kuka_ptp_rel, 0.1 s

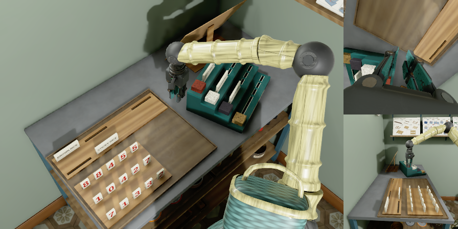R joints 146 28 29 98 -43 -66 99, 776 -231 191, 0 -1 -100, 92 40 0, 22. Torso joints 500. Base. Camera -47 294 1337, 52 -31 -80, -52 -85 0

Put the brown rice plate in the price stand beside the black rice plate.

PTP_REL {A1 -0.99, A2 -1.96, A3 0.84, A4 -0.66, A5 0.84, A6 0.66, A7 1.66}
